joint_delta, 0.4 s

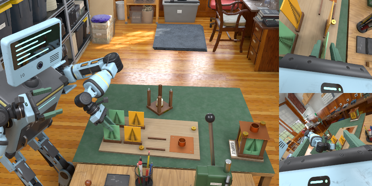R joints 96 50 -14 134 -88 60 42, 405 -138 415, 48 87 -7, 81 -47 -35, 110. L joints 139 28 -104 127 -118 93 119, 499 117 115, 65 17 -75, 31 -95 6, 30. Torso joints 371. Base. Camera 1130 -783 1028, -39 75 -54, 89 45 -2

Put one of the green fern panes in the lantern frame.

R499500501500500500499500 L499501501501497499502470 B500500500
